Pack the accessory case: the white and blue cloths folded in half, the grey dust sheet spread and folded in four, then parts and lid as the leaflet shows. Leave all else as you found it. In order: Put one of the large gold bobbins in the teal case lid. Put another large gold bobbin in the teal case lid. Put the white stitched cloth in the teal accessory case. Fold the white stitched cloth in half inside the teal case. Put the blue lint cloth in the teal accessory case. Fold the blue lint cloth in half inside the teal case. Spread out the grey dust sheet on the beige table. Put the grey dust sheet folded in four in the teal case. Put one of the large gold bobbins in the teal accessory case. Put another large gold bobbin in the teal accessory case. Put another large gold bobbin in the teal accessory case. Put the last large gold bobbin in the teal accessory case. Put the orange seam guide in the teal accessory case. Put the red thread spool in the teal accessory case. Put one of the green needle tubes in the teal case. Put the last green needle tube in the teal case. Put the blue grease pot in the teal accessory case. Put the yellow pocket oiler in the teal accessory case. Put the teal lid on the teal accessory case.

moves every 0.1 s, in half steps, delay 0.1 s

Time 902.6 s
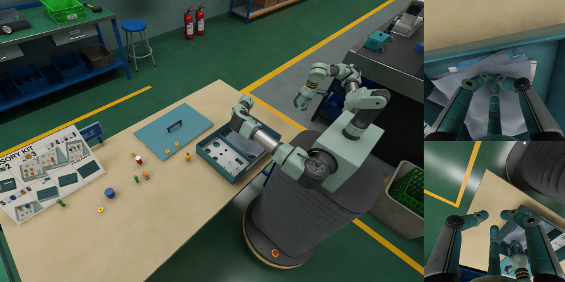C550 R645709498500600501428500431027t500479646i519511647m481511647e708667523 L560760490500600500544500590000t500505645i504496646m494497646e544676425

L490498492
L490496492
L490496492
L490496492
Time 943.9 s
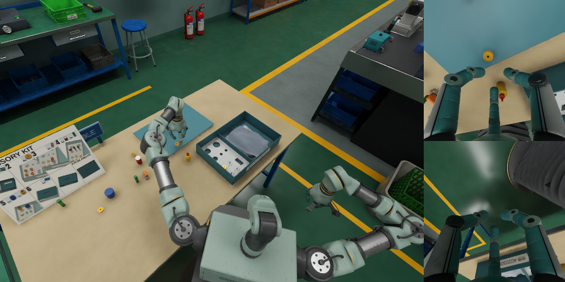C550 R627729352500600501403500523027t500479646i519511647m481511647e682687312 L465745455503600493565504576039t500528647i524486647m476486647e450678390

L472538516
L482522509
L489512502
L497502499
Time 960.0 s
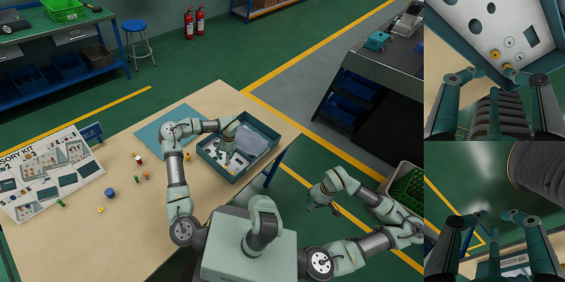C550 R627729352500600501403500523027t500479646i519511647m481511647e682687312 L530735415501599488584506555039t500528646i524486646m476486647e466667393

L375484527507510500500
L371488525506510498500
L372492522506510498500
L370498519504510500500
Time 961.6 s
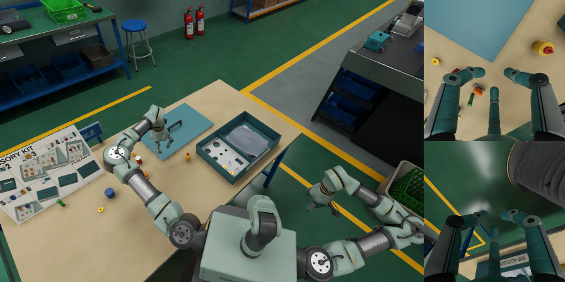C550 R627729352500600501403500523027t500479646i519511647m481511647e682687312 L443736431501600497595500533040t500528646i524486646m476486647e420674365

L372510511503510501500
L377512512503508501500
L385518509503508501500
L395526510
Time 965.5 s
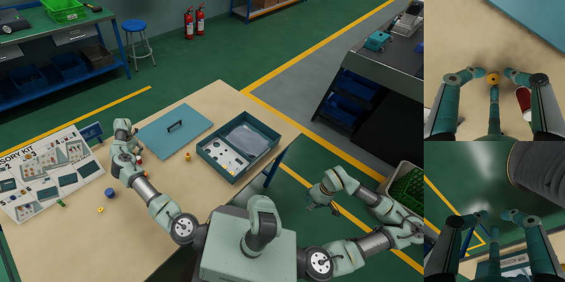C550 R627729352500600501403500523027t500479646i519511647m481511647e682687312 L400763436500600500597500525039t500528646i524486646m476486646e422692370

Lt500496500i497501500m503502500
Lm504502500
Lt500496500i497502500
Lt500496500i497502500m504502500
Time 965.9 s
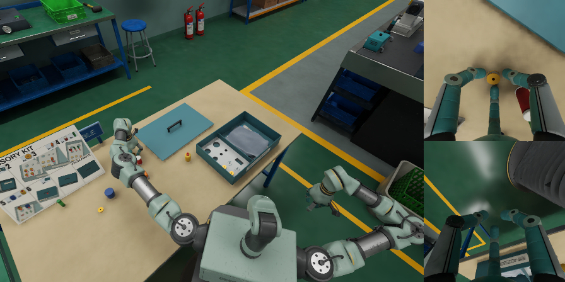C550 R627729352500600501403500523027t500479646i519511647m481511647e682687312 L400763436500600500597500525034t500524646i522487646m478488646e422692370

Lt500496500i497502500m504502500
Lt500496500i497502500
Lt500496500i497502500m504502500
Lt500496500i497502500
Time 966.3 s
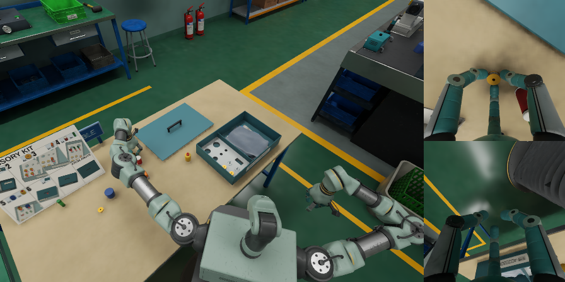C550 R627729352500600501403500523027t500479646i519511647m481511647e682687312 L400763436500600500597500525025t500520646i519489646m482490646e422692370

Lt500496500i497502500m504502500
Lt500499499i498501499m502501499
Lt500497498i496502498m504503498
hold
Lm504502498
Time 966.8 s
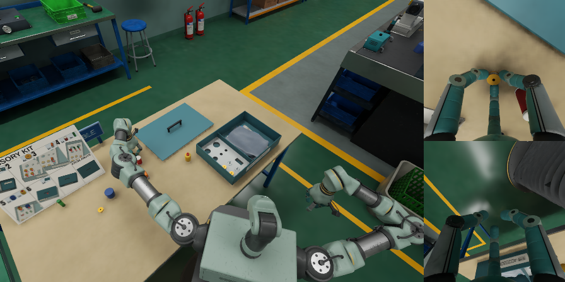C550 R627729352500600501403500523027t500479646i519511647m481511647e682687312 L400763436500600500597500525022t500518646i518490646m484490646e422692370

L502498496
hold
hold
hold
hold
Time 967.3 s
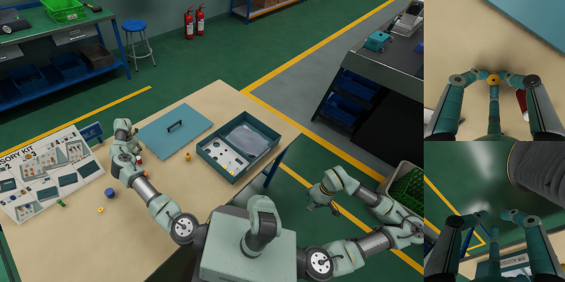C550 R627729352500600501403500523027t500479646i519511647m481511647e682687312 L400763436500600500597500525022t500518646i518490646m484490646e422692370

L501494497
L501488497
L501482497
L503472498
L505464497
L511448502
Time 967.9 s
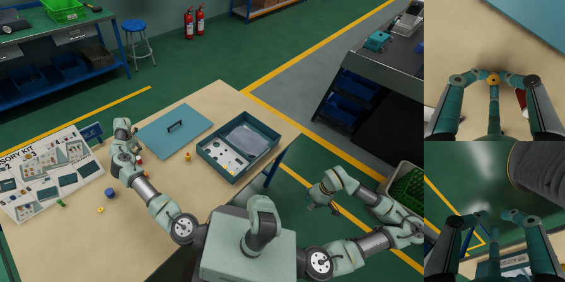C550 R627729352500600501403500523027t500479646i519511647m481511647e682687312 L400761436500600500597500525022t500518646i518490646m484490646e421691370

L519436504
L533424510
L546420513
L570428517
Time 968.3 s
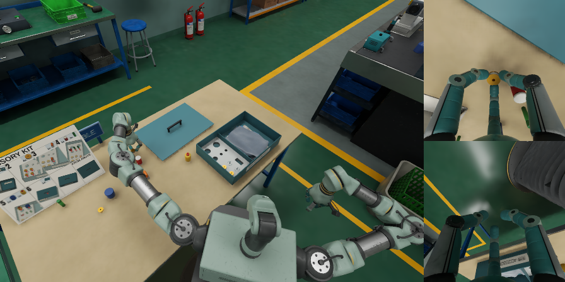C550 R627729352500600501403500523027t500479646i519511647m481511647e682687312 L402752437500600500597500525022t500518646i518490646m484490646e421686370

L592442517
L612458519
L622466520
L627468521
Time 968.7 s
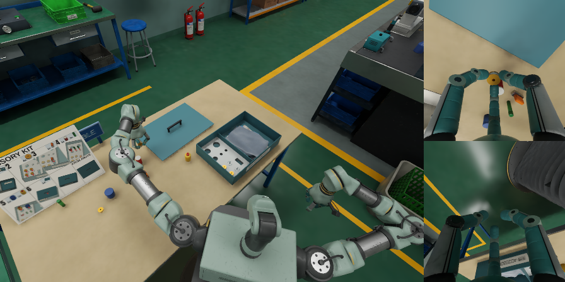C550 R627729352500600501403500523027t500479646i519511647m481511647e682687312 L415742440500600500597500525022t500518646i518490646m484490646e423681370

L629470520
L631474516
L633480515e544478536
L635484514
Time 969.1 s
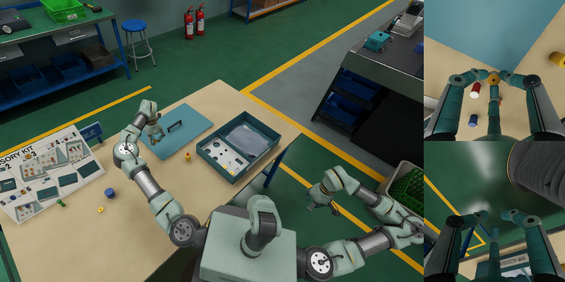C550 R627729352500600500403500523027t500479646i519511647m481511647e682687312 L437738444500600500597500525022t500518646i518490646m484490646e427677374

L636486513
L636488513
L638490512
L638492512
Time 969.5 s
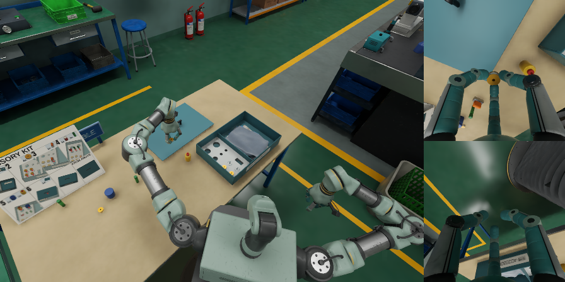C550 R627729352500600501403500523027t500479646i519511647m481511647e682687312 L460735446500600500597500525022t500518646i518490646m484490646e435674380

L638492512
L636492508
L634492502
L629498486
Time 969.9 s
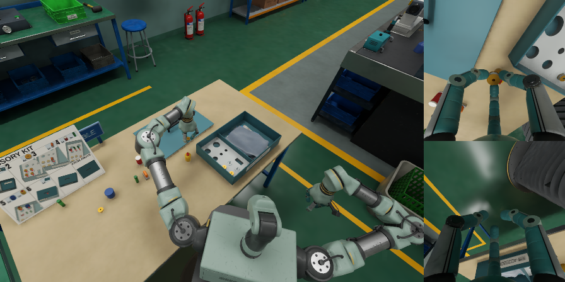C550 R627729352500600501403500523027t500479646i519511647m481511647e682687312 L483734448500600500597500525022t500518646i518490646m484490646e447672387

L627502471
L620506454
L617508445t500498499i496502498
L615510438m503502499
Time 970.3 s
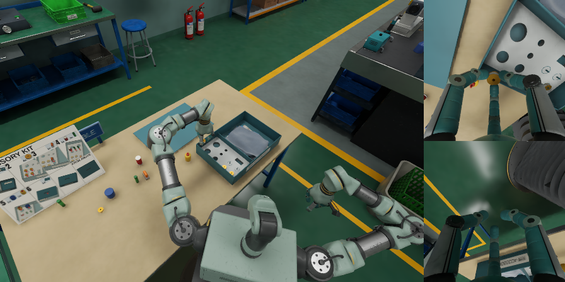C550 R627729352500600501403500523027t500479646i519511647m481511647e682687312 L504735444500600500597500525021t500518646i518490646m484491646e457672391

L614510437
L614510437
L614510437
L609514437
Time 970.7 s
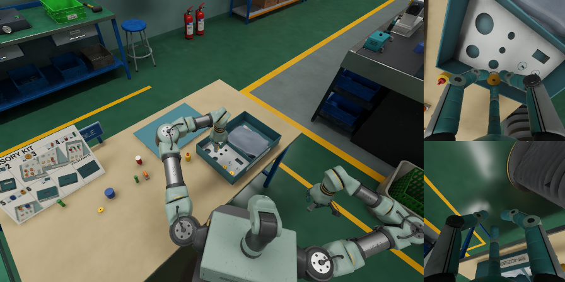C550 R627729352500600501403500523027t500479646i519511647m481511647e682687312 L524737434500600500597500525021t500518646i517490646m484491646e465672394

L603516439
L589524443
L574532448
L556538455
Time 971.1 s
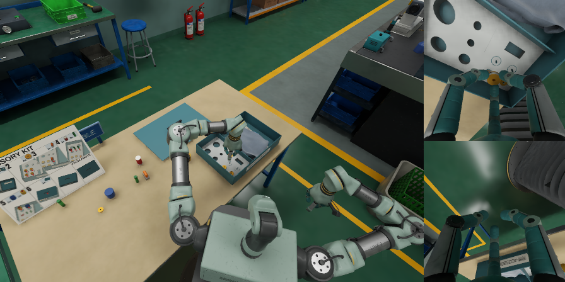C550 R627729352500600501403500523027t500479646i519511647m481511647e682687312 L541740423500600500597500525021t500518646i517490646m484491646e476673397

L543538463
L528536473
L515532483
L507528488
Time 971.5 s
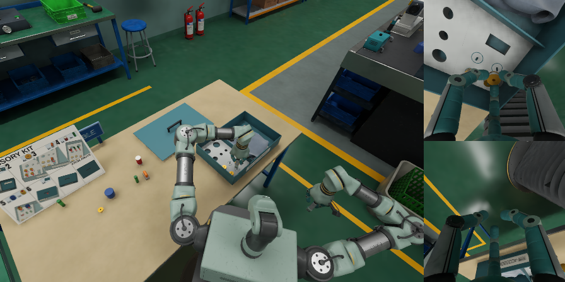C550 R627729352500600501403500523027t500479646i519511647m481511647e682687312 L550747417500600500597500525021t500518646i517490646m484491646e483677398

L503524493
L501516494
L501510497
hold
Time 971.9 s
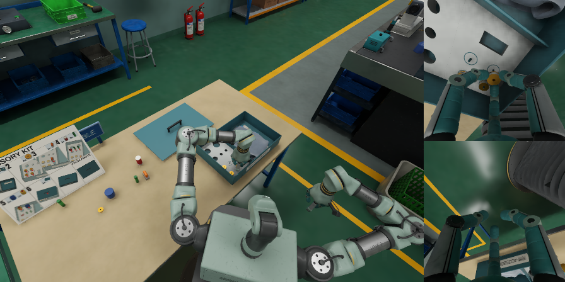C550 R627729352500600501403500523027t500479646i519511647m481511647e682687312 L551751416500600500597500525021t500518646i517490646m484491646e484680399

hold
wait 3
L494498499
L493498500
hold
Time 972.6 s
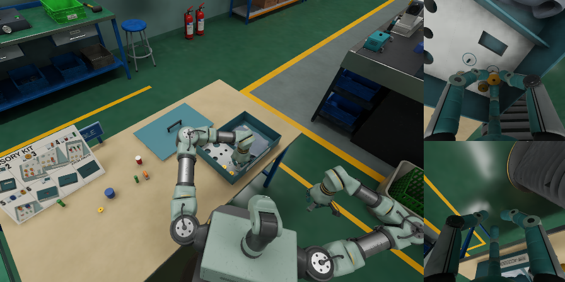C550 R627729352500600501403500523027t500479646i519511647m481511647e682687312 L552752415500600500597500525021t500518646i517490646m484491646e484681399

hold
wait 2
L498500497
L498502497
L498504497
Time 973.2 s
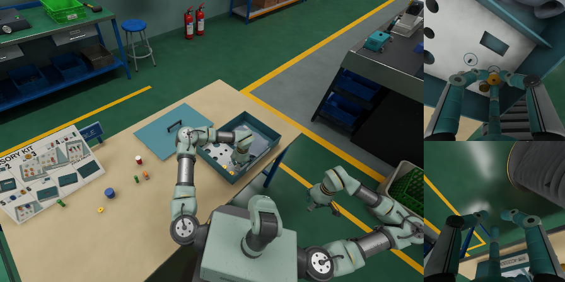C550 R627729352500600501403500523027t500479646i519511647m481511647e682687312 L551752416500600500597500525021t500518646i517490646m484491646e483681399

L496504498
L496504498
L498504497
L499506498
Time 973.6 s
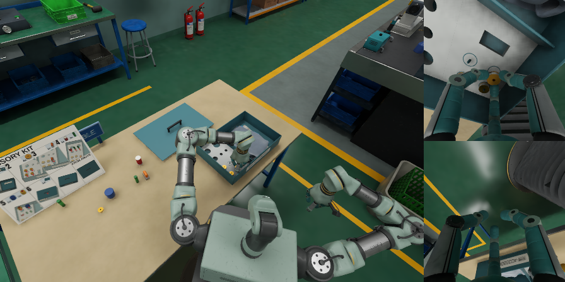C550 R627729352500600501403500523027t500479646i519511647m481511647e682687312 L551753416500600500597500525021t500518646i517490646m484491646e483681399

L499506498
L499506498
L497506499
L496508498
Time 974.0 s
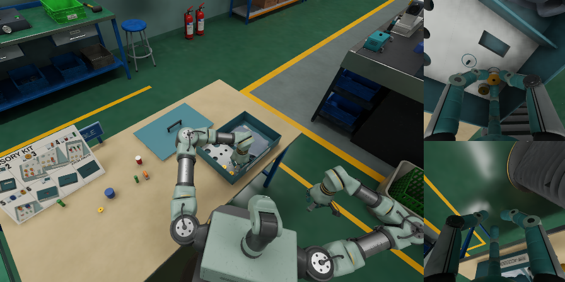C550 R627729352500600501403500523027t500479646i519511647m481511647e682687312 L551754416500600500597500525021t500518646i517490646m484491646e483682399

L496508498
L498508497
L498508497i497502499m504502498
L499510498
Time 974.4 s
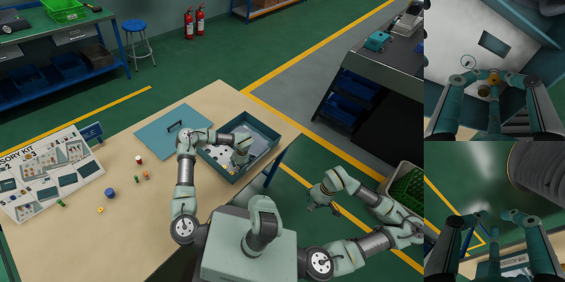C550 R627729352500600501403500523027t500479646i519511647m481511647e682687312 L551756416500600500597500525021t500518646i517490645m484491646e483683400

Lt500498500i498501500m503501499
L499504498i497501499
hold
L496502498t500498499i496502498
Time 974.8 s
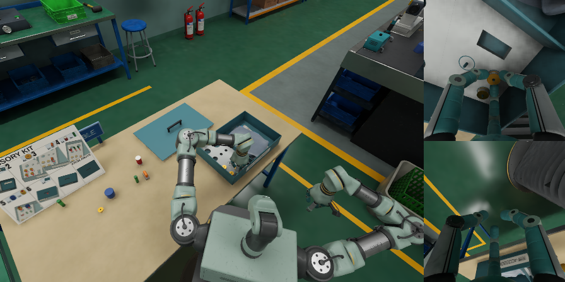C550 R627729352500600501403500523027t500479646i519511647m481511647e682687312 L551757415500600500597500525022t500518646i518490646m484491646e484684400

Lm503502498
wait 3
Lt500499500i498501500m502501500
Lt500499500i500500501m500500501
Lt500502500i501499500m499499500
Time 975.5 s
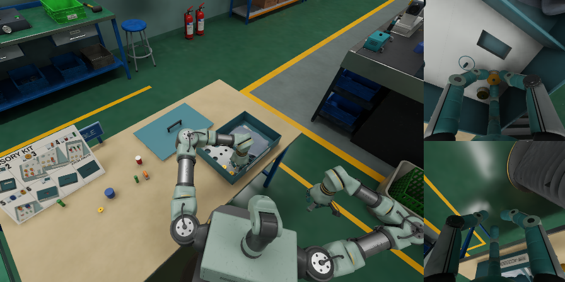C550 R627729352500600501403500523027t500479646i519511647m481511647e682687312 L551758415500600500597500525021t500518646i518491646m484491646e483684400

Lt500503500i503498500m497498500
Lt500503500
hold
L499500498m498499500
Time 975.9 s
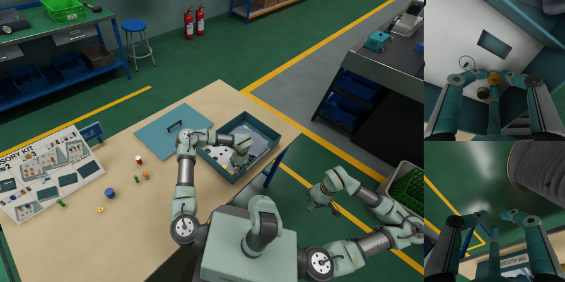C550 R627729352500600501403500523027t500479646i519511647m481511647e682687312 L551758415500600500597500525025t500520645i519490645m483490645e483684400

hold
Lt500503500i502498500
Lt500503501
L497498499i502499501
L497496499i502499501
L497490499
L497482499t500502501
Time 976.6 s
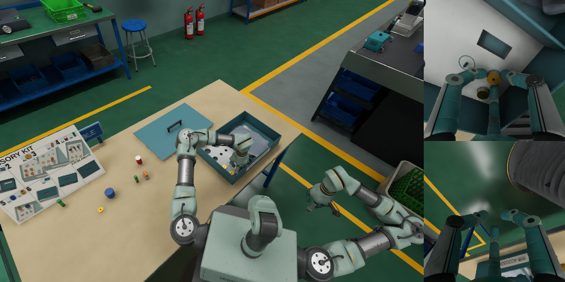C550 R627729352500600501403500523027t500479646i519511647m481511647e682687312 L551757415500600500597500525029t500522646i521488646m481489645e483684400

L497472499i499501500
L497464499t500501500m499500501
L496466500i499500500
L496470500m499499501
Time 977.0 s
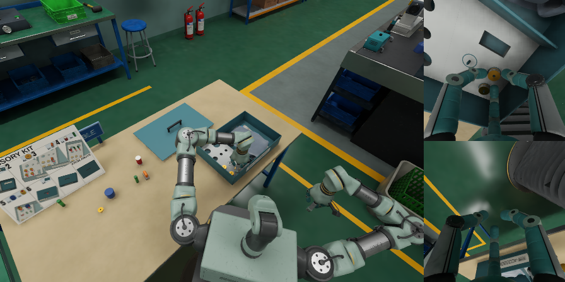C550 R627729352500600501403500523027t500479646i519511647m481511647e682687312 L551753416500600500597500525030t500523647i521489646m481489646e483682399

L497480499
Li500500501m499500500
Lm499500500
hold
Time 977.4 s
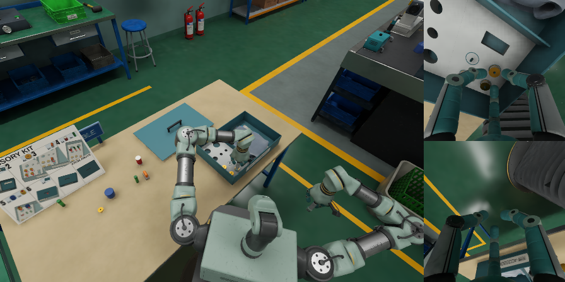C550 R627729352500600501403500523027t500479646i519511647m481511647e682687312 L551751416500600500597500525031t500524646i521488647m480488646e483680399

hold
L496496498
L494492499
L493482500
L488468500500498500500
L479450501500496500500
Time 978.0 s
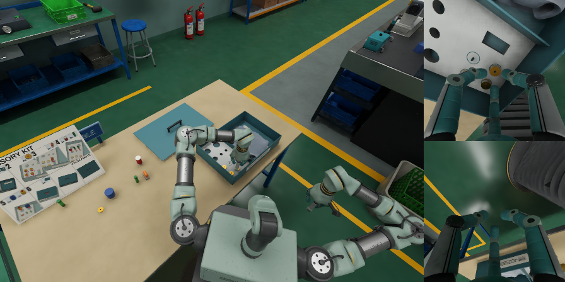C550 R627729352500600501403500523027t500479646i519511647m481511647e682687312 L550749416500600500597500525031t500524646i521488647m479488646e482679399

L468438499500494500500t500504500i504498500m496498500
L449438495500494500500
L430444488500492500500i503498500m497498500
L407458481500492500500
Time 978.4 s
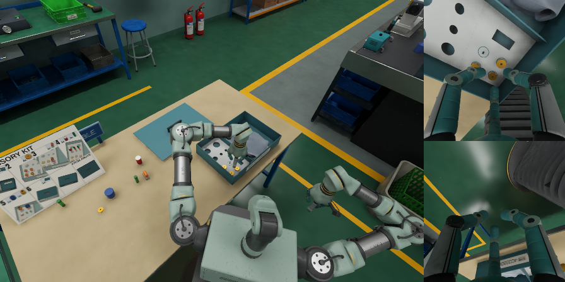C550 R627729352500600501403500523027t500479646i519511647m481511647e682687312 L545740416500600500596500528038t500527646i524487647m476487646e478673397

L391468475500492500500
L381474469500492500500
L378480464500492500500
L376484458500490500500
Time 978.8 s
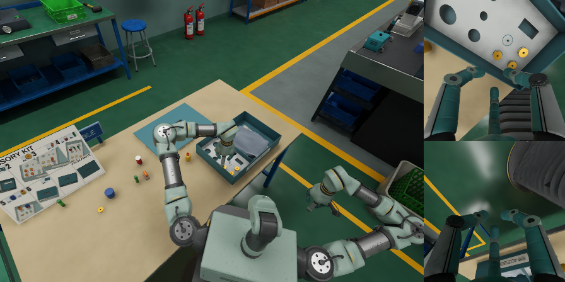C550 R627729352500600501403500523027t500479646i519511647m481511647e682687312 L527735413500600500595499533040t500528646i524486647m476486647e462670392

L376492454498490501500
L375496449498488501500
L375502445498488501500
L374504440500488500500
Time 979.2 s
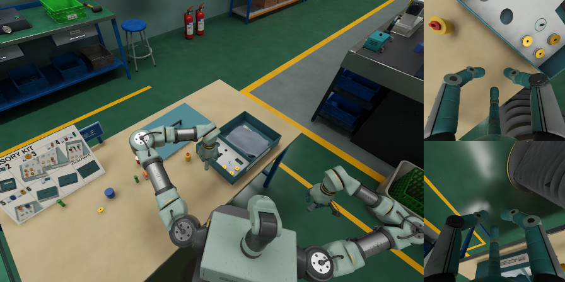C550 R627729352500600501403500523027t500479646i519511647m481511647e682687312 L506733405500600500592500538040t500528646i524486647m476486647e442670383

L376504439500488500500
L376504439498488501500
L378504438498488501500
L378506438498488501500
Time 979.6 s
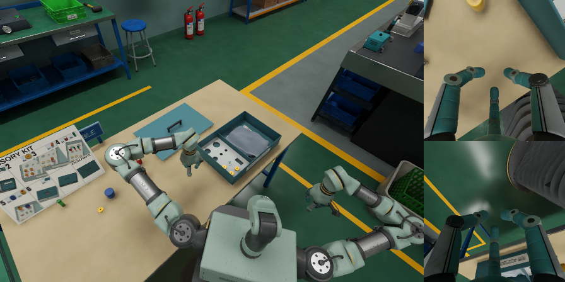C550 R627729352500600501403500523027t500479646i519511647m481511647e682687312 L485734396501600500589499545040t500528646i524486647m476486647e423675368

L378504438501486502500
L376504439501486502500
L377504441499486503500
L377506441498488501500
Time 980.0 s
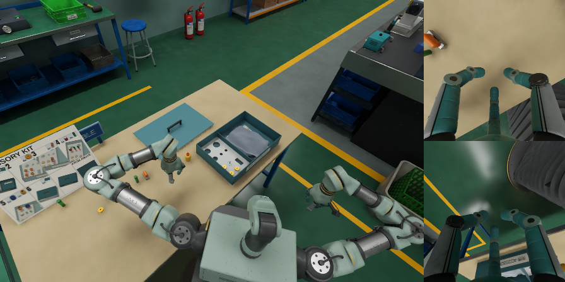C550 R627729352500600501403500523027t500479646i519511647m481511647e682687312 L464736387501600501586499552040t500528646i524486647m476486647e408685349

L379506440498488501500
L378504438498488501500
L378504438499488503500
L376504439499488503500e490538388
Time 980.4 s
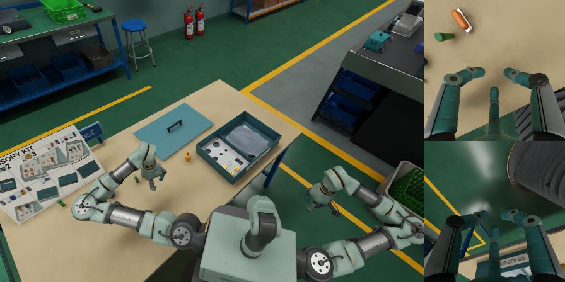C550 R627729352500600501403500523027t500479646i519511647m481511647e682687312 L443737377501600500582499557040t500528646i524486647m476486647e400699328

L376504439499486503500e494508383
L376502439499486503500e498480382
L374500440499486503500e503466389
L374502440499488503500
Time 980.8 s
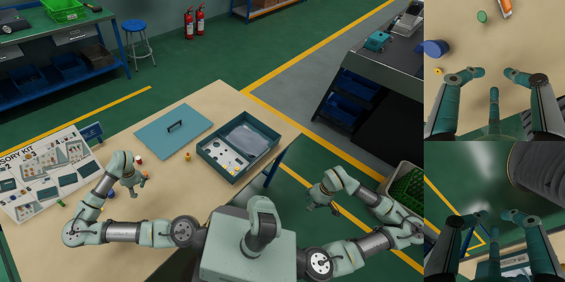C550 R627729352500600501403500523027t500479646i519511647m481511647e682687312 L422738368501600500577499564040t500528646i524486647m476486647e398704308

L377504441499488503500
L383508447501490502500
L389514452501492502500
L398522459e509502466
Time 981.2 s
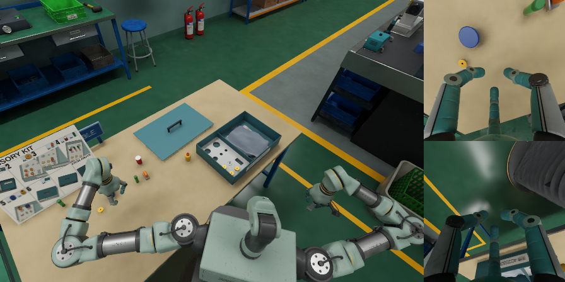C550 R627729352500600501403500523027t500479646i519511647m481511647e682688313 L401740359501600500573499569040t500528646i524486647m476486647e400699292

L405528466
L416534473
L428540480
L448544486
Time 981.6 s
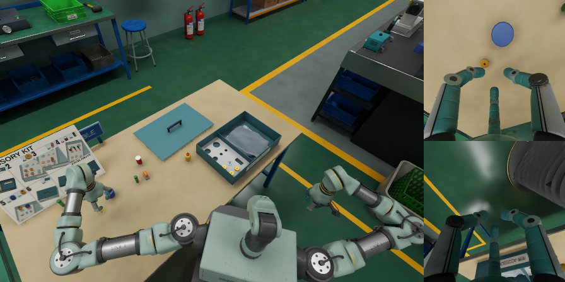C550 R627729352500600500403500523027t500479646i519511647m481511647e682687312 L385745354501600500572499570040t500528646i524486647m476486647e401700287

L467544490
L484538494e502522499
L495530496e502520499
L501520497e502518499
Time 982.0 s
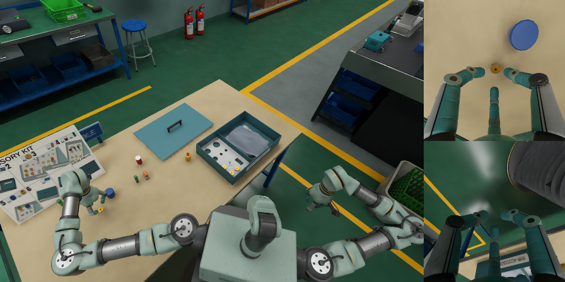C550 R627729352500600501403500523027t500479646i519511647m481511647e682687312 L379752353501600500572500570040t500528646i524486647m476486647e401702286

hold
hold
hold
L502496499500498500500
hold
